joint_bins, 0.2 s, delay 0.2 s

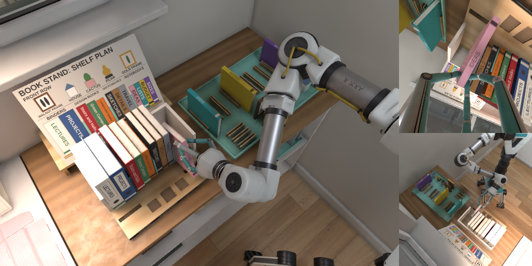R joints 85 50 -119 128 17 -105 40, 588 -312 205, 66 -55 -51, 65 76 1, 9, tips 0 -18 198, 3 7 196, -4 7 196. Torso joints 401. Base. Camera 456 120 1007, 9 -51 -85, -99 -17 0

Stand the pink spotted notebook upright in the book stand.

126 126 130 132 133 126 131 59 128 128 128 128 128 128 128 128 128 128 128 128 128
